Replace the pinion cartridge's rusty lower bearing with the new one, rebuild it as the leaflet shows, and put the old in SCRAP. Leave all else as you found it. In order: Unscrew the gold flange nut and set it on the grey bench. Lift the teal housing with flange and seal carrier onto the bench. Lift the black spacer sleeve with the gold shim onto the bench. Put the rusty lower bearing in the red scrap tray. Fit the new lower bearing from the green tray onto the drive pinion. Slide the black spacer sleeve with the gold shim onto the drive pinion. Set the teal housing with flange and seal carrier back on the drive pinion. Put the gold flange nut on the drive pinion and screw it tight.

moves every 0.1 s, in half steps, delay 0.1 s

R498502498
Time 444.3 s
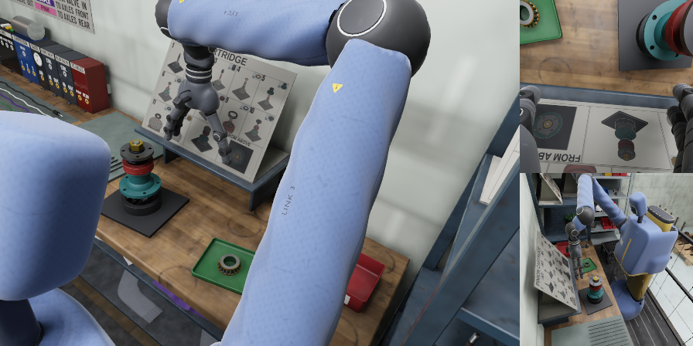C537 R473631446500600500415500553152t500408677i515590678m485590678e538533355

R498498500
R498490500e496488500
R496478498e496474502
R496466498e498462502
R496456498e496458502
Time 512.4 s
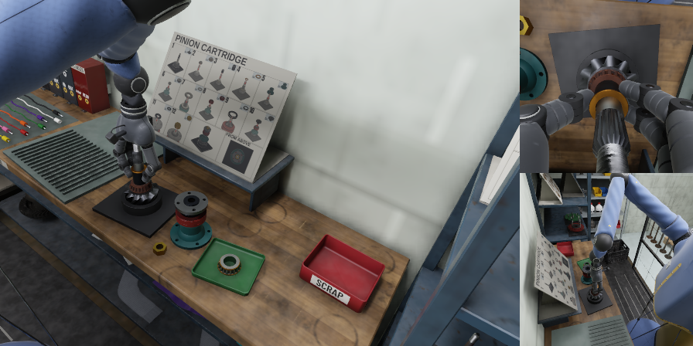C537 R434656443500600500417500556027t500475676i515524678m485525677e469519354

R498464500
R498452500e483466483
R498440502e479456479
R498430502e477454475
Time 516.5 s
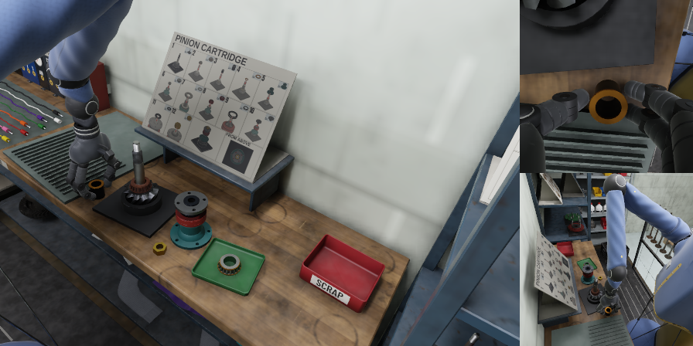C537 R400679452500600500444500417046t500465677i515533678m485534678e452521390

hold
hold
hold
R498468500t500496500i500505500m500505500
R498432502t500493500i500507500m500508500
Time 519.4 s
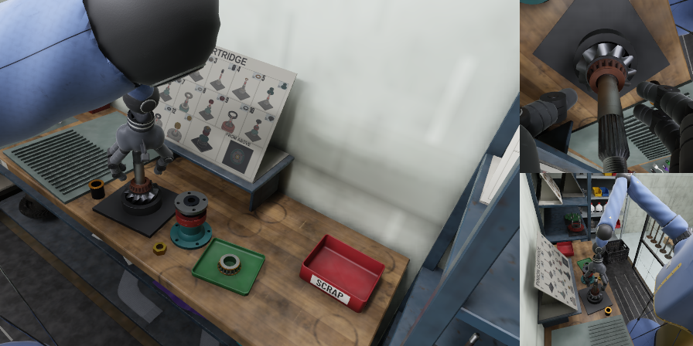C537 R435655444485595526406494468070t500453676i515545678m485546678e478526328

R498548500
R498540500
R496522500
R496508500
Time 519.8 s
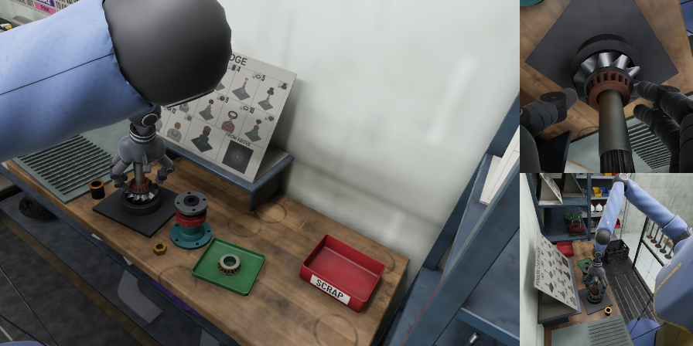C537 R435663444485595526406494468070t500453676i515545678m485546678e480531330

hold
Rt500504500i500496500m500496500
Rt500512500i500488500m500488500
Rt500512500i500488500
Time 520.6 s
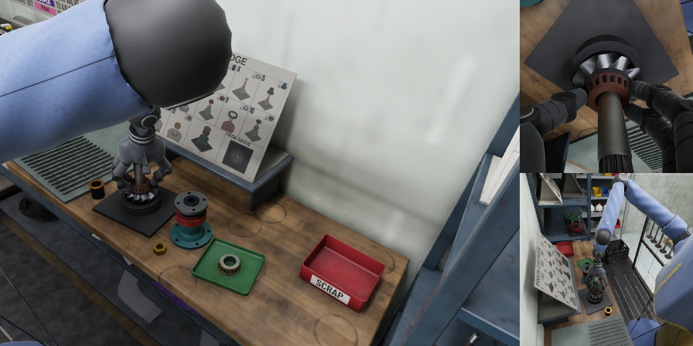C537 R435663444485595526405494468047t500466678i515537679m485533679e481531330

Rt500527490i500476494m500480493
Rt500538483i500470491m500472489
hold
Rt500537484i500470491m500471490
hold
R496502502
hold
R498496502e496490494
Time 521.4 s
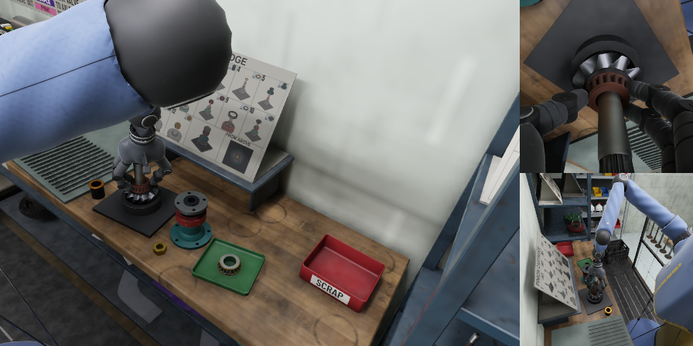C537 R435663444485595526406494468043t500468676i515534678m485532678e481531331

R498488500
R496476502
R496466502
R498462502
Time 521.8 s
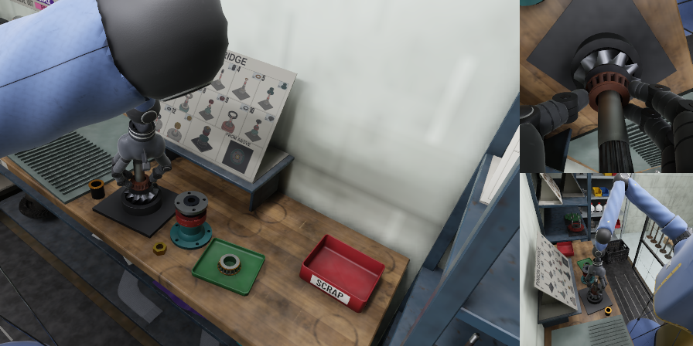C537 R435660444485595526405494468042t500468676i515534678m485531678e480529330

R498456502
R498444500e483462477
R498430500e477454473
R498422502e475452471
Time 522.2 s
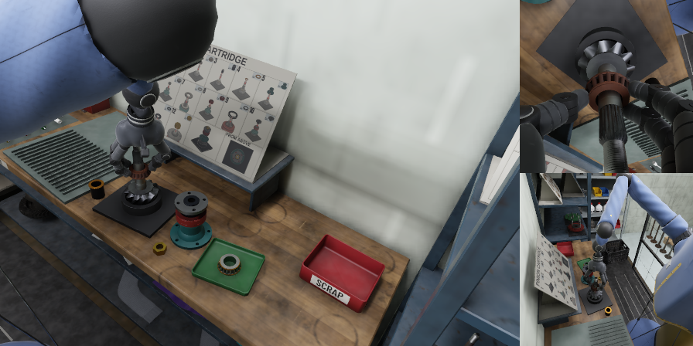C537 R435649444485595526405494468042t500468676i515534678m485531678e477523327

R498418502e475454469
R498416502e473454469
R500418502e473458469
R514422495e476464461
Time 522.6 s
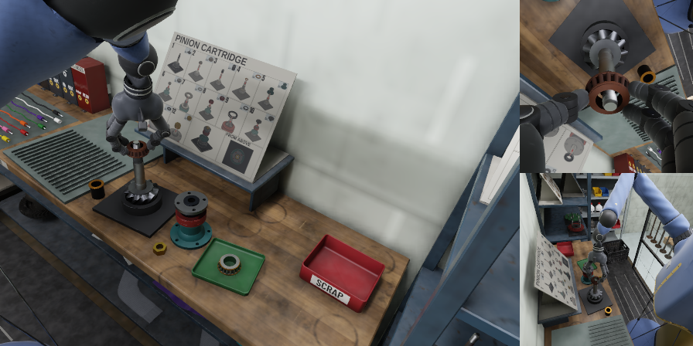C537 R435631444485595526405494468042t500468676i515534678m485531678e471513321

R537430486e480472453
R571450473e489486442
R600474463e497502438
R616492457500506500500e501510440
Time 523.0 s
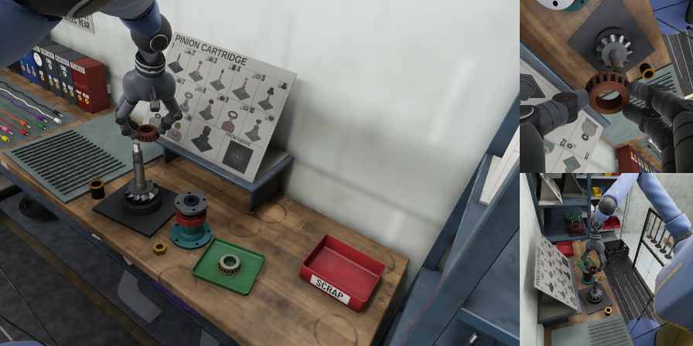C537 R446619440485595526406494468042t500468676i515534678m485531678e467507312

R618500454500512500500e501512444
R616500455500518500500e502514448
R616500455500526498500e502516452
R616500453498530498500e504516458
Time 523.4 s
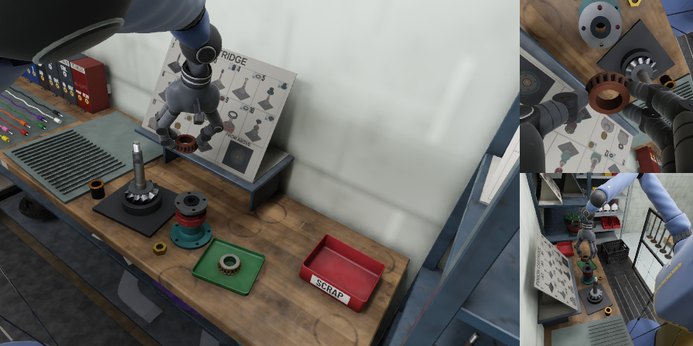C537 R472618430487595528403493477042t500468676i515534678m485531678e468510300

R616500453498530498500e504514464
R618502454498530498500e503514470
R618502454500530496500e503516474
R616500455500530496500e503514478
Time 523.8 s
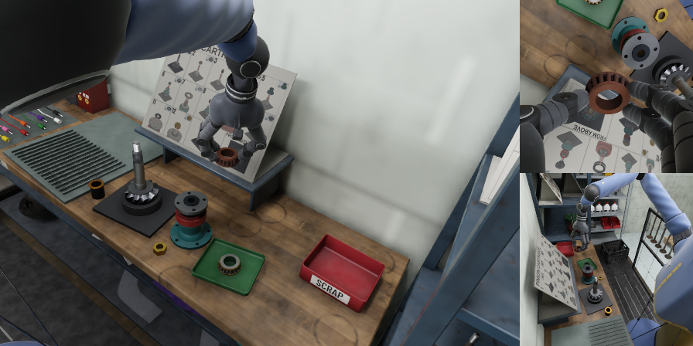C537 R501618419494595530400493501042t500468676i515534678m485531678e469515290

R616498455500530498500i500469490m500471489e505514488
R618500454498530498500e508516494
R618500454498530498500e510516500
R616500457498530498500e512516505
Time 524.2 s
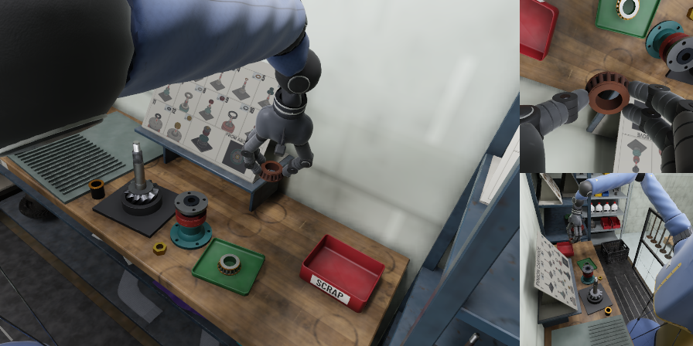C537 R523618410499595530402493520042t500468676i515534678m485531678e470517288

R616500457500530498500e512516509
R616502455500530496500e515518515
R616504457500530496500e523534517
R610522459498530498500e533554518
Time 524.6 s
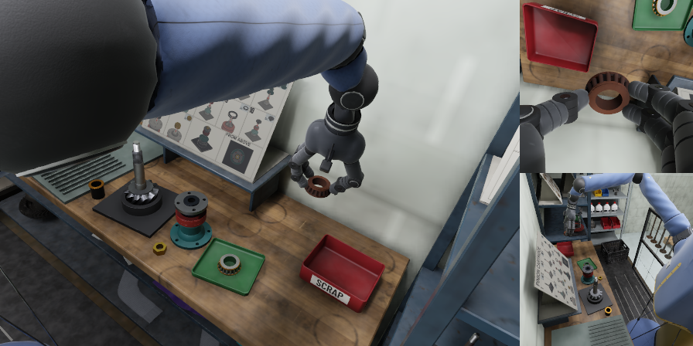C537 R549618401506595530409493540042t500468676i515534678m485531678e472521289

R602546461498530498500
R577580472498530498500
R545608484500530496500
R518622493500522496500e528568499
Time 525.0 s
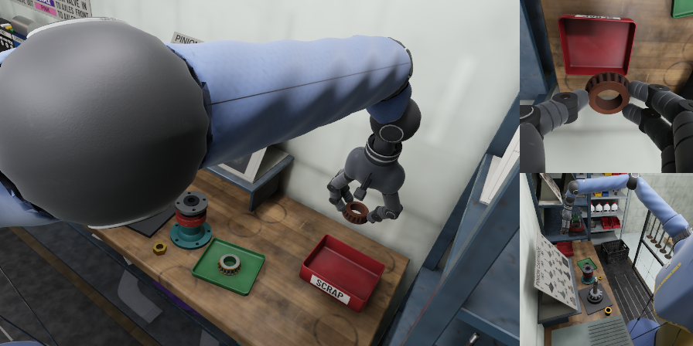C537 R569631393511596527419493558042t500468676i515534678m485531678e479532292

R502620498500516496500e524562501
R494606506
R492594506
R494572504
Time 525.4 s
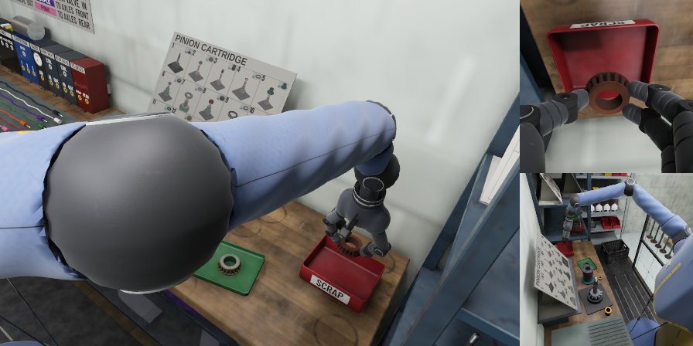C537 R571654393515595526425494566042t500468676i515534678m485531678e484545291

R494554502500500500500
R494530500
hold
hold
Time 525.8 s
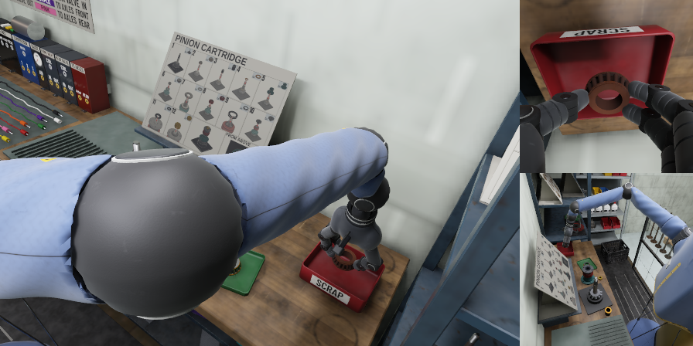C537 R570664393515595526425494566042t500468676i515534678m485531678e486552291

hold
R498520502
R498544502e509522512
R498562500e511530512
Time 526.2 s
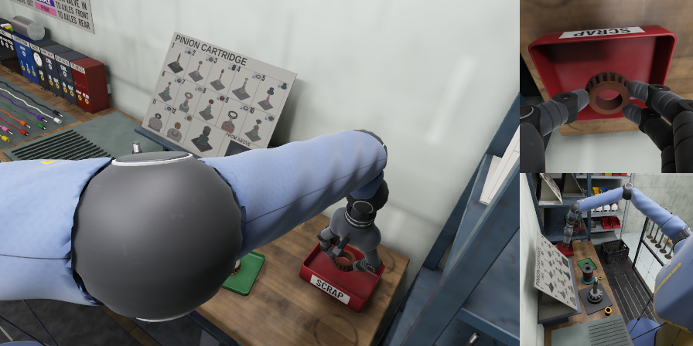C537 R570669393515595526425494566042t500468676i515534678m485531678e487554292

R498558500
R496550502t500535486
R496538502
R496518500
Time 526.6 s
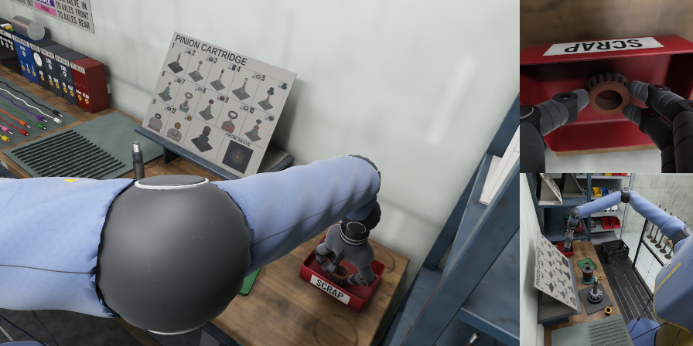C537 R570679393515595526425494566042t500468676i515534678m485531678e488559293

hold
hold
hold
R496506502t500519494i500484496m500484495
Rt500499500i500499500m500499500
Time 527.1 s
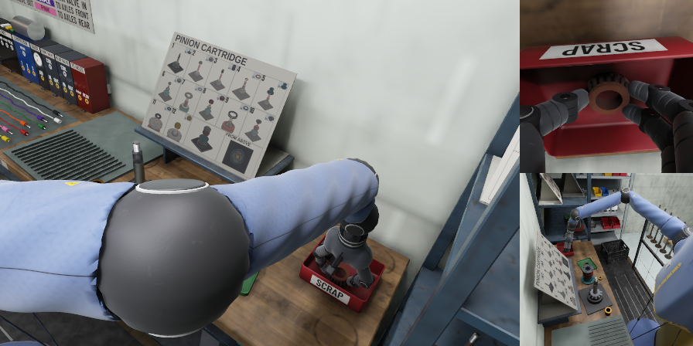C537 R570680393515595526425494566042t500468676i515534678m485531678e488560293

Rt500499500i500501500m500501500
Rt500498500i500503500m500502500
Rt500497500i500504500m500503500
R496504500t500492500i500508500m500508500
Rt500491501i500508501m500509500
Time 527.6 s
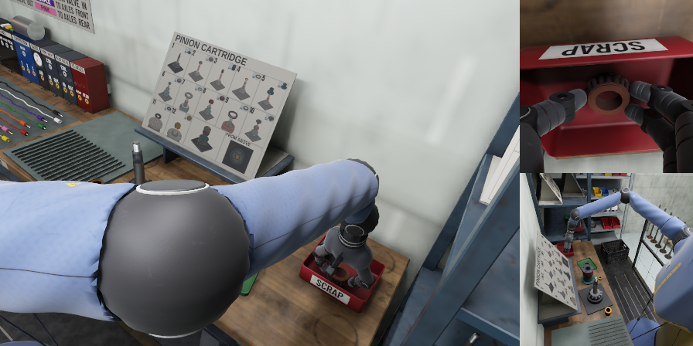C537 R570680393515595526425494566051t500464676i515538678m485536678e488560293

Rt500491501i500508501m500506500
Rt500492501i500506500m500502500
Rt500493501
R498504500i500501500
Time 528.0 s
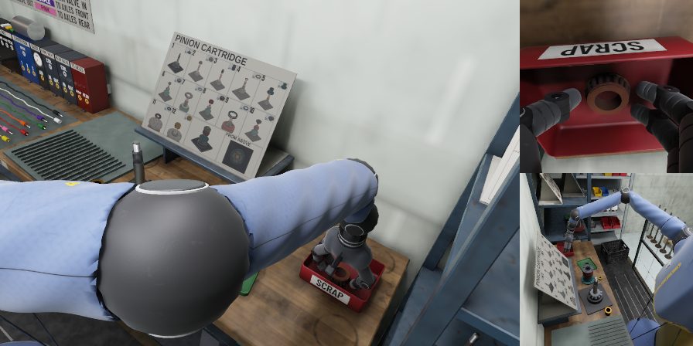C537 R570680393515595526425494566064t500457676i515546678m485542678e488560293

Ri500496500
Ri500495500
hold
hold
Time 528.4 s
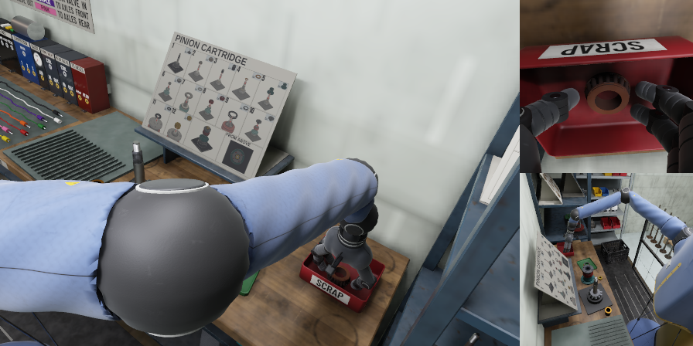C537 R570680393515595526425494566064t500456676i515543678m485542678e488560293

R490472500t500497501
R478438501500496500500
R448414502500480500500t500502500e481442477
R416420502498460502500t500500499i500503500m500504500e477438471
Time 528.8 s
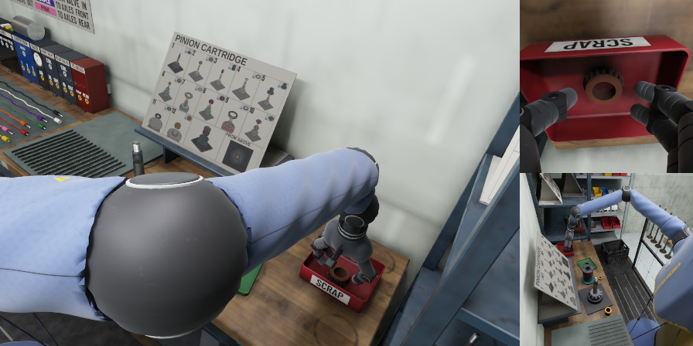C537 R568672393515595526423494564067t500453677i515542678m485542678e487557291

R390444503498444502500e478456463
R376472506498436502500i500503500e486488461
R370490506496432502500
R368498506496430502500
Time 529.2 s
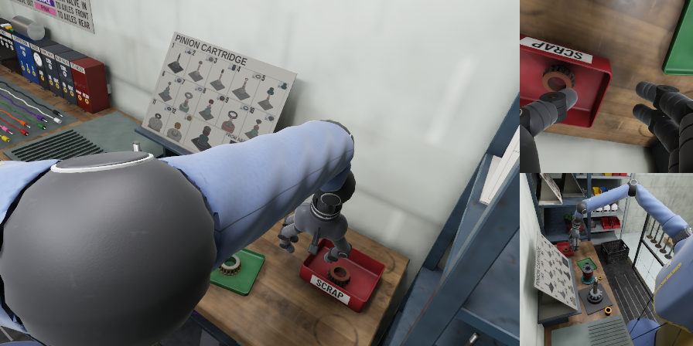C537 R544661393504596529404496529069t500453676i515545678m485545678e482547282

R366500506498430500500
R366502506498432500500e488472495
R372510506498444502500e492476500
R386520505498462502500e496490500
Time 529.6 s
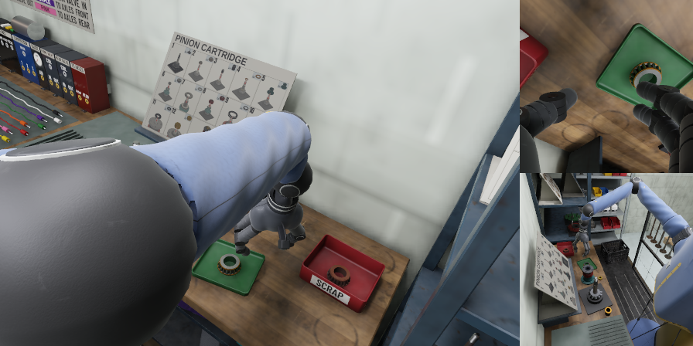C537 R517662394492596526402497481070t500453676i515545678m485545678e480542278

R416534504498480502500
R446542503
R474530501
hold
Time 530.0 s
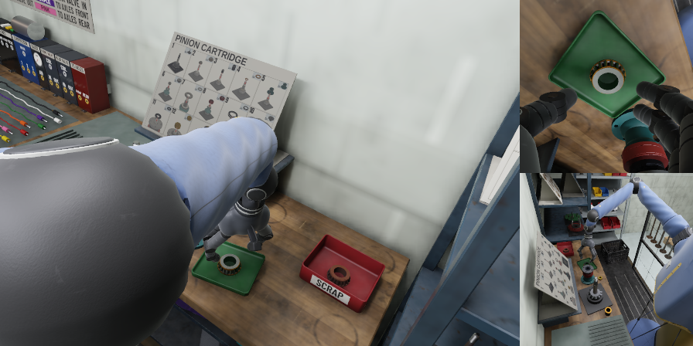C537 R502668394489597523405497469070t500453676i515545678m485545678e480542278

hold
hold
hold
R498516506
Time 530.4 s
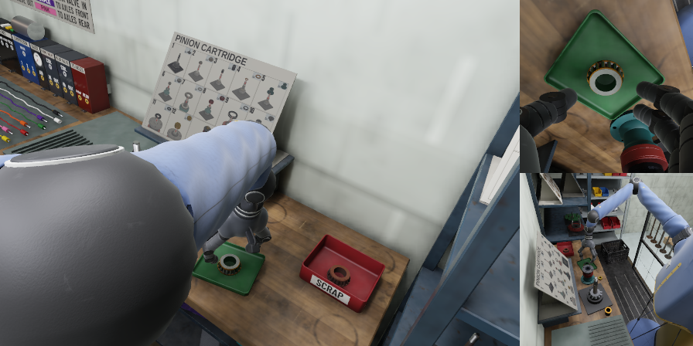C537 R501669394488596524405496469070t500453676i515545678m485545678e480543277

R500534510
R500542508
R500542504
R498536502
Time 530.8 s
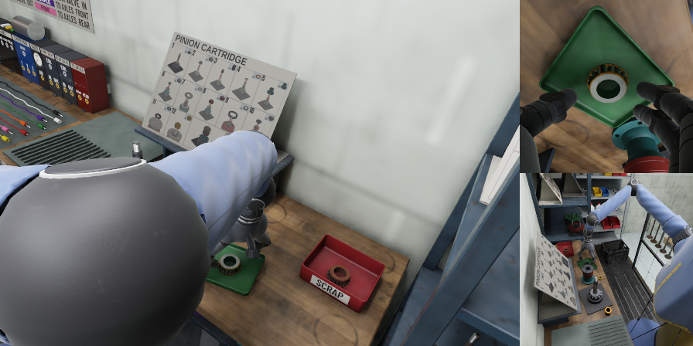C537 R502675395488596523405496469070t500453676i515545678m485545678e482547280

R494530500e508528498
R496516500e504518492
Re502510496
hold
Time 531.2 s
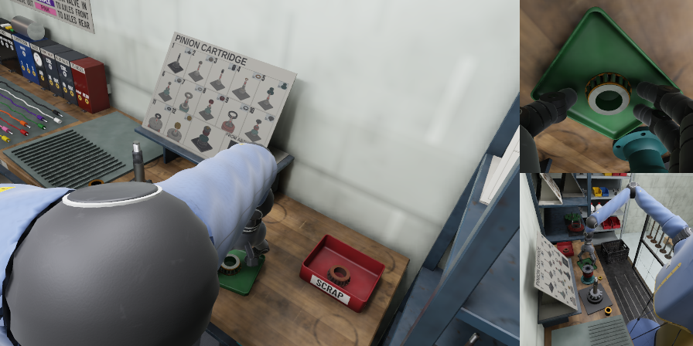C537 R502680395488596524405496469070t500453676i515545678m485545678e483551280

Rt500508500i500492500m500492500
Rt500512500i500488500m500488500
Rt500512500i500488500m500488500
Rt500512500i500488500m500488500
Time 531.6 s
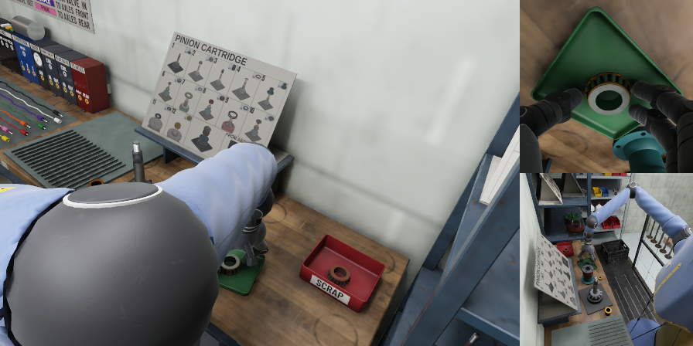C537 R502680395488596523405496469054t500462676i515539678m485537678e483552280

Rt500512500i500497500m500488500
Rt500504499i500496499m500497499
Rt500514495i500488497m500490496
Rt500523491i500479494m500481493
Rt500526490i500478494m500479493
Rt500527490i500477493m500478493
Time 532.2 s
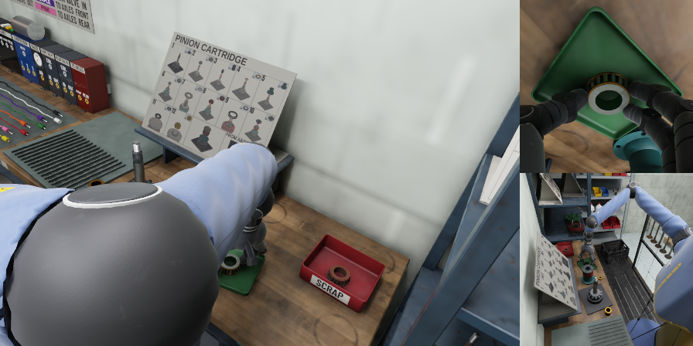C537 R502680395488597523405496469043t500468676i515535678m485532678e483552280

Ri500477494
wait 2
R498486502
R498466502
R496440502
R496418500e481456487
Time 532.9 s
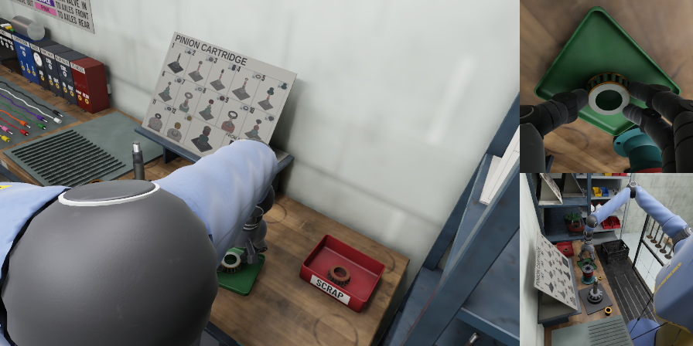C537 R502677395488596524405496469043t500468676i515535678m485532678e483550279

R498396502e475442487
R500382502e471436485
R498374504e469436487
R496372504e470438491
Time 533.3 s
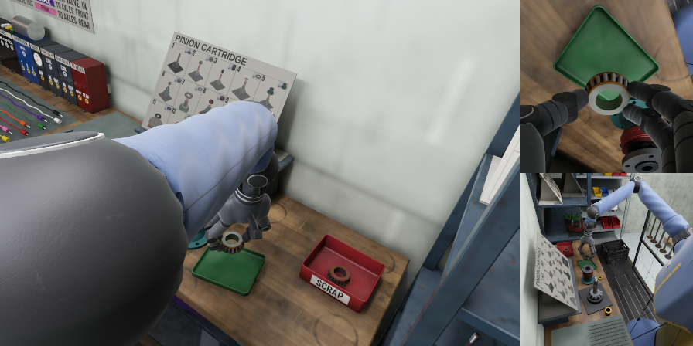C537 R502657395489596524405497469043t500468676i515534678m485532678e478539276

R488374511e470438497
R477378519e472440505
R452396536e477446515
R427418555e485456527
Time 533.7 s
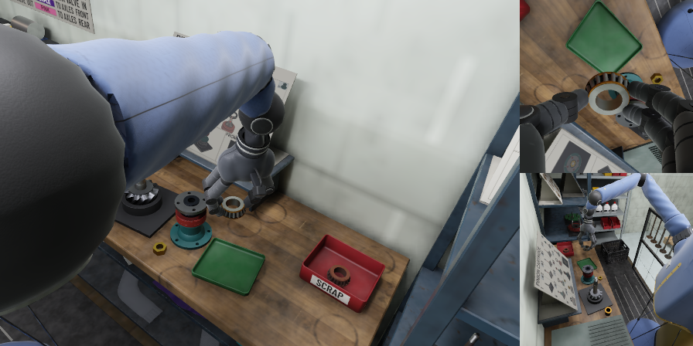C537 R500631397489596524405497469043t500468676i515534678m485532678e471526275

R409456570e496470540
R399482577e504480548
R395500577e509488554
R395500577e511490556
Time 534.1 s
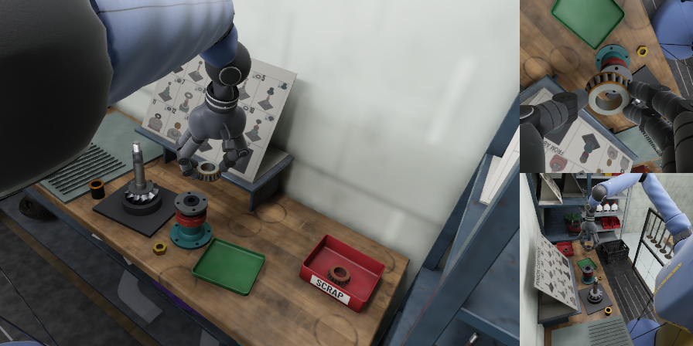C537 R482619410489597523405497469043t500468676i515534678m485532678e470519283

R393500577e509490562
R394498579e507488570
R394500579e505490574
R397500577e504490576
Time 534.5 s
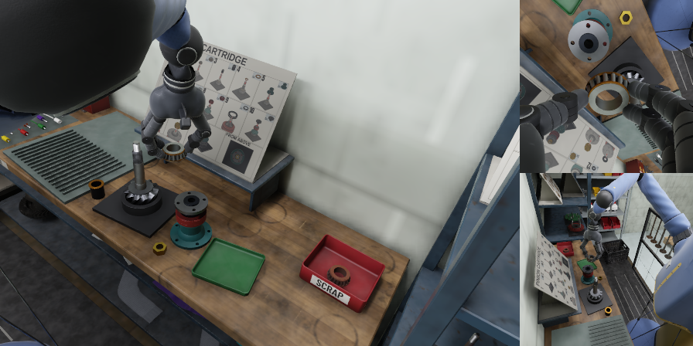C537 R458619428489597523405497469043t500468676i515534678m485532678e471515302

R405504569e501492574
R417506560e501494568
R436514545e502502552
R457522532
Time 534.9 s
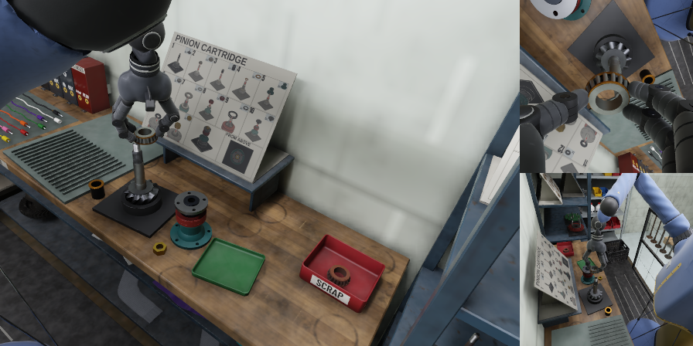C537 R440620440489597523405497469043t500468676i515534678m485532678e471513315

R479516517
hold
R498500500
hold
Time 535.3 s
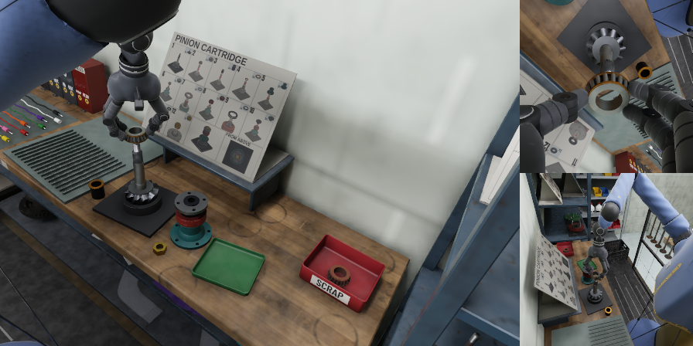C537 R435623444488597523405496469043t500468676i515534678m485532678e472514321

R496504502
R496526502
R496550502
R498566500
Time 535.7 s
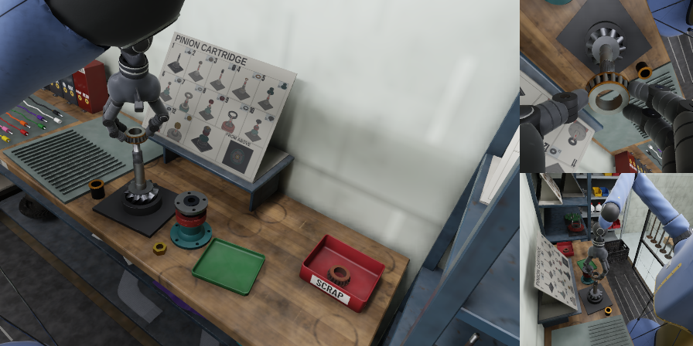C537 R435625444488597524405496469043t500468676i515534678m485532678e473515321

R498570500e519534513
R496574500e521536511
R496572500502500500500e522542509
R496572498504500502500e524550501
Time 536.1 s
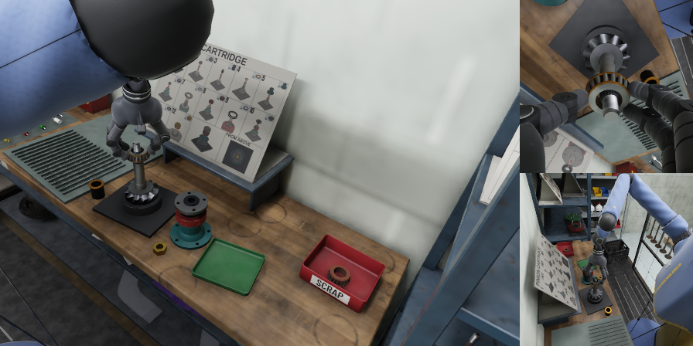C537 R435641444488596524405496469043t500468676i515534678m485532678e478526326

R498568498504500504500e524550497
R498556500
R498542500502500502500
R496534502
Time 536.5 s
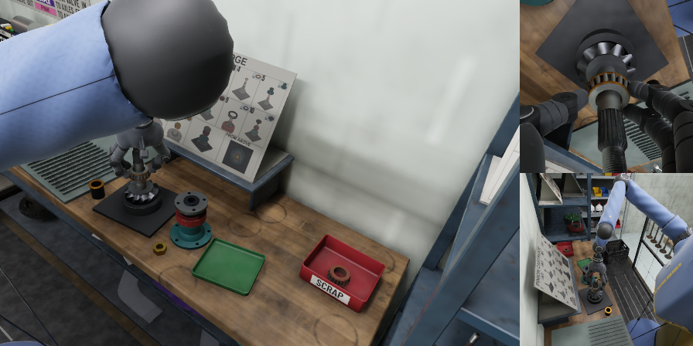C537 R435653444486596525405495469043t500468676i515534678m485532678e482533327

R498532500
R498530500
R496528502
R496518502
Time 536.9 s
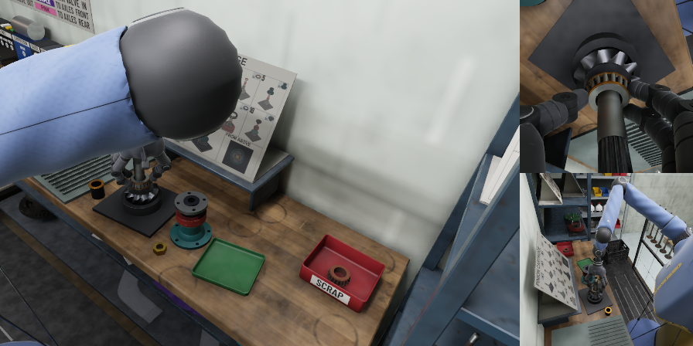C537 R435660444485595526405494468043t500468676i515534678m485532678e484539327

R498506502
hold
hold
Rt500514496i500488497m500489497
Rt500501500i500499500m500499500
